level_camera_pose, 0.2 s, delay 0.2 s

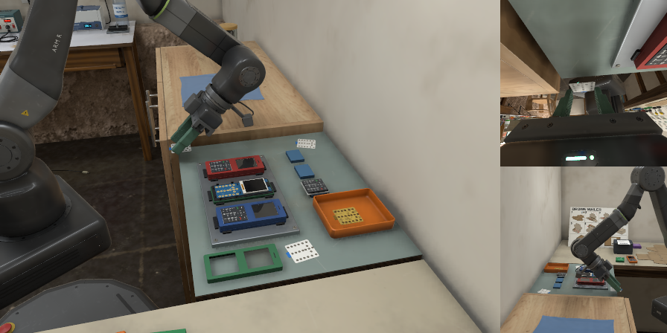R -169 429 751, -69 71 -15, 21 0 -98, 41. Camera 469, -1 55 83, 100 1 0
R458607438431571485521500402041

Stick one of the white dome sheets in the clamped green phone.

R469604422431570485521500402038
